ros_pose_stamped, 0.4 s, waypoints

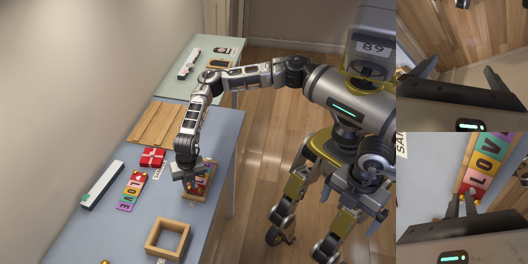R 503 -269 48, 0 0 -100, -92 39 0, 15. L 357 187 268, 0 0 -100, 0 100 0, 110. Base. Camera 873 314 952, -43 -59 -68, -78 63 -5
right_pose: {position: {x: 0.5027, y: -0.2692, z: 0.0477}, orientation: {x: -0.550, y: 0.835, z: -0.002, w: 0.002}}
right_gripper: {position: 0.0154}
left_pose: {position: {x: 0.3573, y: 0.1869, z: 0.2683}, orientation: {x: 0.000, y: -1.000, z: 0.000, w: 0.000}}
left_gripper: {position: 0.1100}
base: {forward: 0.0000, left: 0.0000, turn_left: 0.000}

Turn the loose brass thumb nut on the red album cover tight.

right_pose: {position: {x: 0.5025, y: -0.2693, z: 0.0474}, orientation: {x: -0.855, y: 0.518, z: -0.001, w: 0.001}}
right_gripper: {position: 0.0304}
left_pose: {position: {x: 0.3575, y: 0.1869, z: 0.2683}, orientation: {x: 0.000, y: -1.000, z: 0.000, w: 0.000}}
base: {forward: 0.0003, left: -0.0001, turn_left: 0.000}
